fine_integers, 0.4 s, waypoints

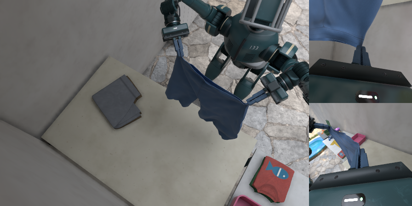R 538 -137 600, 55 76 -35, 81 -59 0, 3. L 537 210 598, 80 -39 -45, 44 90 1, 3. Base. Camera 1043 190 1498, -27 -27 -92, -65 76 -4
53755,-13683,60006,-19882,-10077,-13724,331,53734,21024,59815,4730,19944,-2801,302,0,0,0

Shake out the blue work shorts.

53733,-13963,60105,-19893,-10067,-13736,0,53748,21234,59814,4721,19940,-2785,272,0,0,0
